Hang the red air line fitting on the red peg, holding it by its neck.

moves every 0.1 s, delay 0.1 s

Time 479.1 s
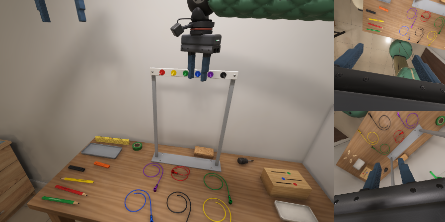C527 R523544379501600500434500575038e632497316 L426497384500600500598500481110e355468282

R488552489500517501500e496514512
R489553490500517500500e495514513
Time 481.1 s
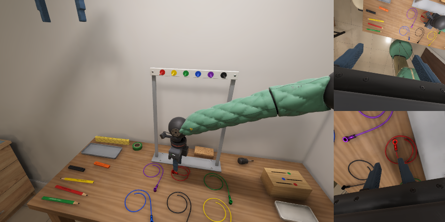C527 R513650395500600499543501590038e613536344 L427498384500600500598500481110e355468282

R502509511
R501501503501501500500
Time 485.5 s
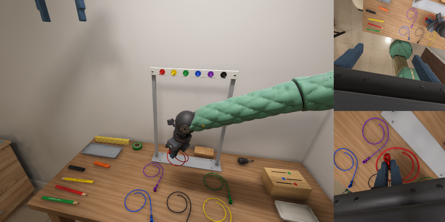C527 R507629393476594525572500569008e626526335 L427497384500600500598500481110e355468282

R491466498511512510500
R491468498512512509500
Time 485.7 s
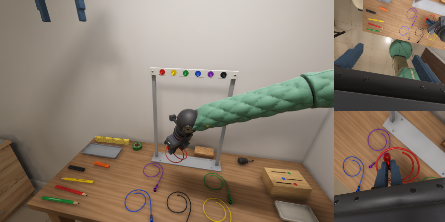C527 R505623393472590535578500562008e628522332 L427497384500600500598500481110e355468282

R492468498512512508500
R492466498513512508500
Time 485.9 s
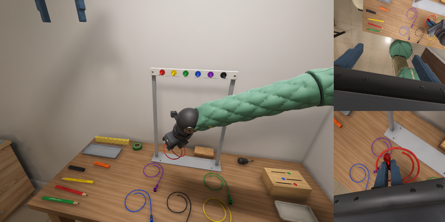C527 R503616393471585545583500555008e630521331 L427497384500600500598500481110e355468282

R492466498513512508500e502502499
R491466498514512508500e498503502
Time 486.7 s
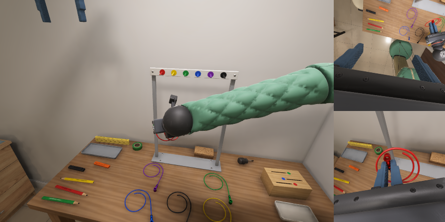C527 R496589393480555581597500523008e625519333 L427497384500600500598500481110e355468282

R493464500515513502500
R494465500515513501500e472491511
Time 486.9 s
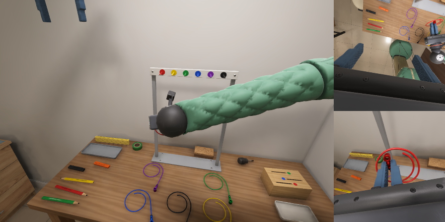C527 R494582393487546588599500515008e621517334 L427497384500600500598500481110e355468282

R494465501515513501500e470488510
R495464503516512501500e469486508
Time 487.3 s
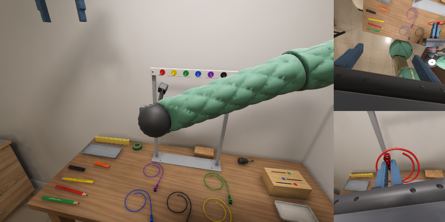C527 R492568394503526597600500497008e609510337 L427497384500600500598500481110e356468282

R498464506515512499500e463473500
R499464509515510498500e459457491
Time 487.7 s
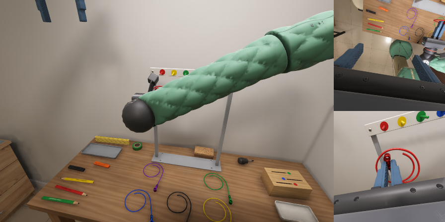C527 R491554398517505598599500483008e593493333 L427498384500600500598500481110e356468282

R502479507506503499500e475469484
R503489504e486484492
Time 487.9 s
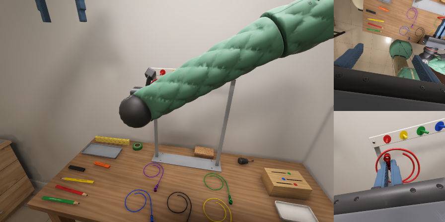C527 R491549401519500598598500481008e589485329 L427497384500600500598500481110e356468282

R503495501
hold
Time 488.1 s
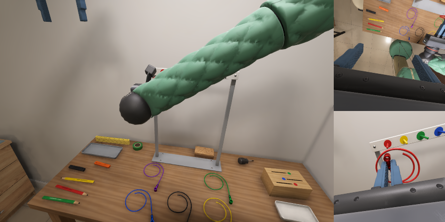C527 R492548401520500598598500480008e588483328 L427497384500600500598500481110e356467283

hold
hold
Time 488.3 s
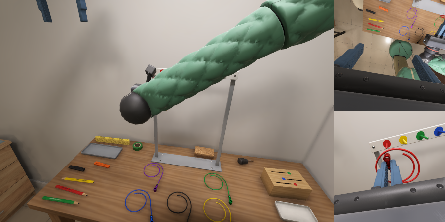C527 R492548401520500598598500480008e587483327 L427498384500600500598500481110e356467282

hold
R499498497
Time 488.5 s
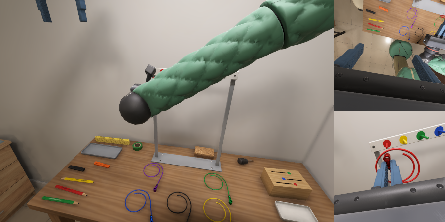C527 R492548401520500598598500480008e587483327 L427498384500600500598500481110e356468282

R500498497
hold
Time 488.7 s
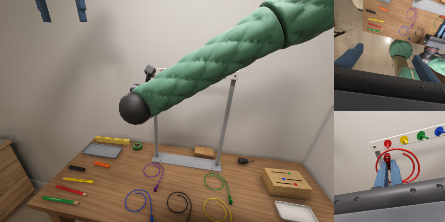C527 R491548401520500598598500480008e587483328 L427498384500600500598500481110e356468282

hold
hold
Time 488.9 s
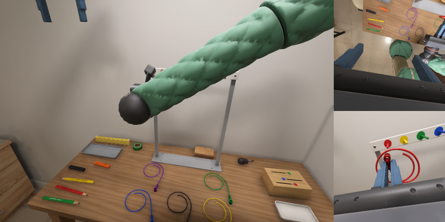C527 R491548401520500598598500480008e587483328 L427498384500600500598500481110e356468282

hold
R501498501
R502497506
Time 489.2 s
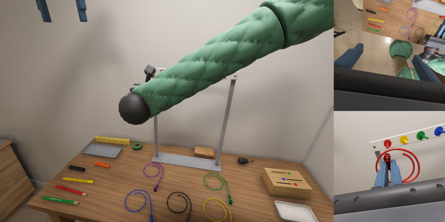C527 R491548401520500598598500480008e587483328 L427498384500600500598500481110e356468282

R504496512
R506495516
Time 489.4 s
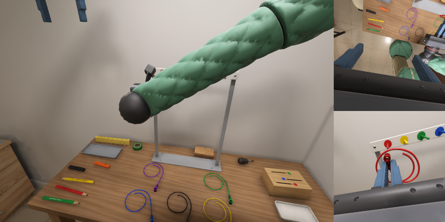C527 R492548403520500598598500480008e588484328 L427498384500600500598500481110e356468282

R506495516e502505503
R505497514500499500500e500505503
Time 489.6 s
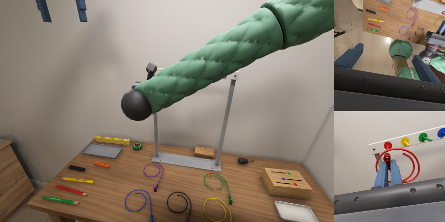C527 R493547407520500598598500480008e589484328 L427498384500600500598500481110e356468282

R503497511e499505504
R503498509
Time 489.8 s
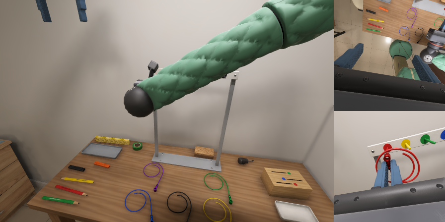C527 R493547410519500598598500481008e589484328 L427497384500600500598500481110e356467282

R503499509
R504499511
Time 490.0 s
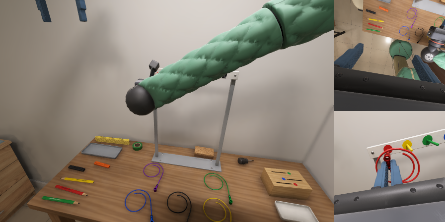C527 R494547412519500598598500481008e590485328 L427497384500600500598500481110e356468282

R504498513
R504498513
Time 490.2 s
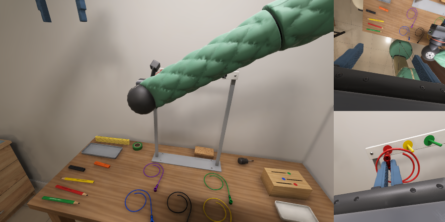C527 R494547415519500598598500481008e590486329 L427497384500600500598500481110e356468282

R504498511e497506505
R503498510e496505504
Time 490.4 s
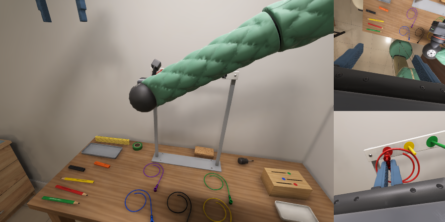C527 R495547417519500598598500481008e591487329 L427497384500600500598500481110e356468282

R502498506
R502499503
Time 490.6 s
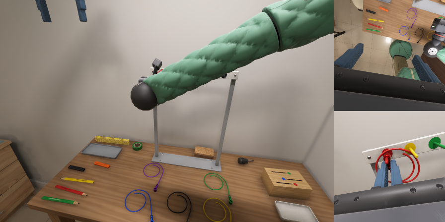C527 R495547420519500598598500481008e590486329 L427497384500600500598500481110e356468282

hold
hold
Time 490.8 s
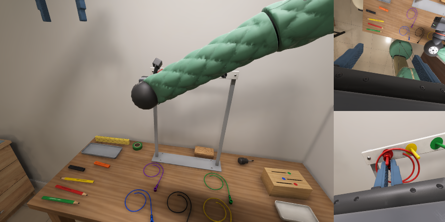C527 R495547420519500598598500481008e591487329 L427497384500600500598500481110e356468282

hold
hold
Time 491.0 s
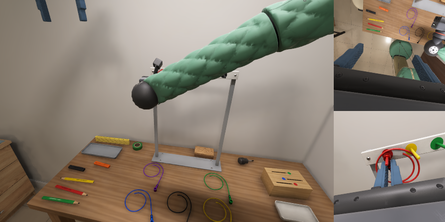C527 R495547420519500598598500481008e590487329 L427497384500600500598500481110e356468282

hold
R502498499
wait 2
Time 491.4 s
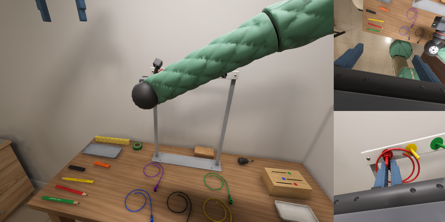C527 R496547421519500598598500481008e591487329 L427497384500600500598500481110e356468282

hold
R501499499500500500518
hold
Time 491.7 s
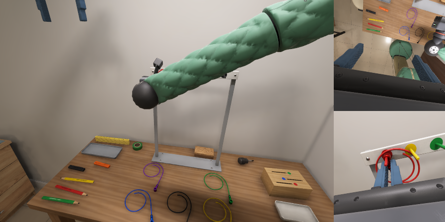C527 R496547421519500598598500481008e591487329 L427497384500600500598500481110e356468282

hold
R501498498
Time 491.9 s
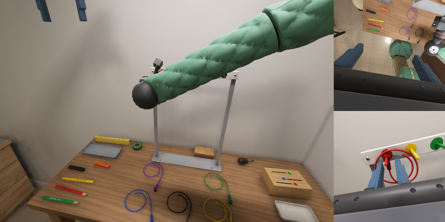C527 R496547421519500598598500481026e591487329 L427497384500600500598500481110e356468282

R501498497
R500498494
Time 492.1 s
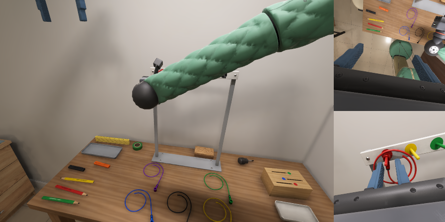C527 R496547421519500598598500481026e591487329 L427497384500600500598500481110e356468282

R499498488
R497498480
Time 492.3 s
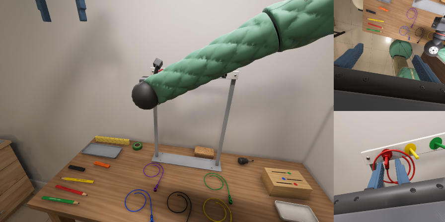C527 R495547419519500598598500481026e591486329 L427497384500600500598500481110e356468282

R495498471500500500530e493497500
R494498465e491495499
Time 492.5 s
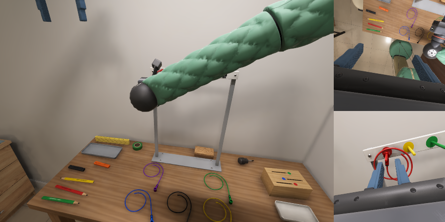C527 R494547413519500598598500481026e590485328 L427497384500600500598500481110e356468282

R493498460e491494498
R493499460e491497500
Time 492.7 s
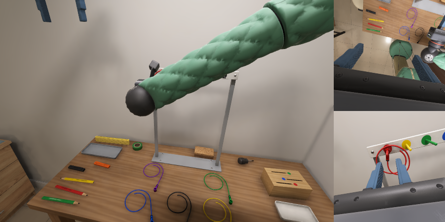C527 R493547405519500598598500481051e589483327 L427497384500600500598500481110e356468282

R494499467e491498501
R496498476e493500502
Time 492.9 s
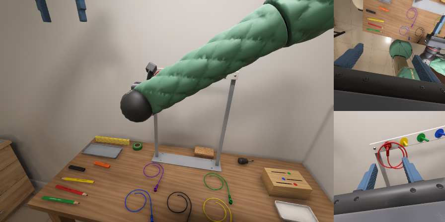C527 R491547398519500598598500481056e588482327 L427498384500600500598500481110e356468282

R499499486e495502502
hold
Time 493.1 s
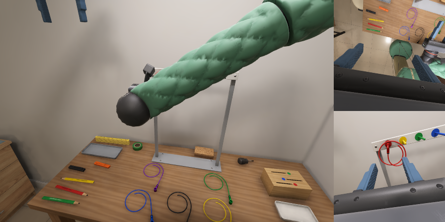C527 R491547395519500598598500481056e588481326 L427498384500600500598500481110e356468282

hold
hold
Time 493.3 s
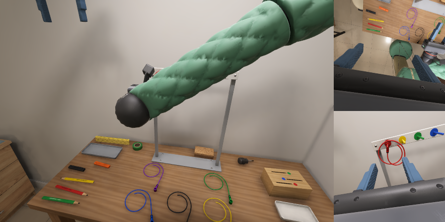C527 R491547395519500598598500481056e587481326 L427497384500600500598500481110e356468282

hold
hold
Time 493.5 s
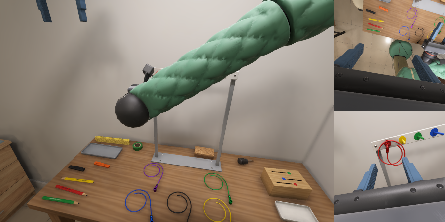C527 R491547395519500598598500481056e587481326 L427497384500600500598500481110e356468282

hold
hold
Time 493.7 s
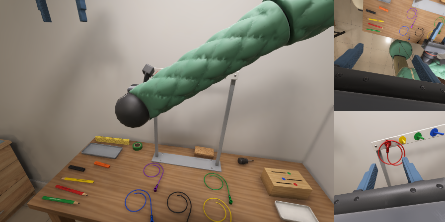C527 R491547395519500598598500481056e587481326 L427497384500600500598500481110e356468282

hold
R501498498
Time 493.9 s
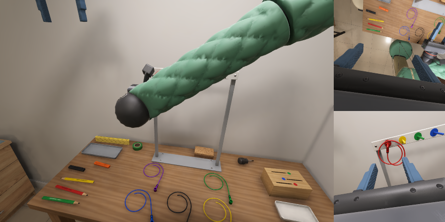C527 R491547395519500598598500481056e587481326 L427497384500600500598500481110e356468282

hold
hold
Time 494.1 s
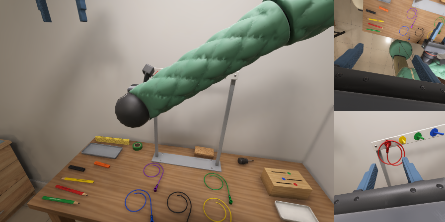C527 R491547395519500598598500481056e587481326 L427497384500600500598500481110e356468282

hold
hold
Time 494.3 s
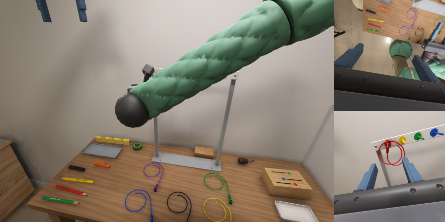C527 R491547395519500598598500481056e587481326 L427497384500600500598500481110e356468282

hold
hold
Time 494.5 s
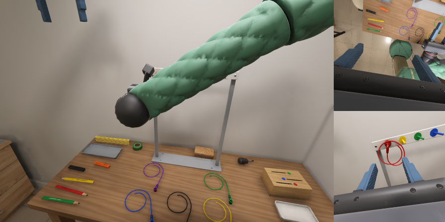C527 R491547395519500598598500481056e587481326 L427497384500600500598500481110e356468282

hold
hold
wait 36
done
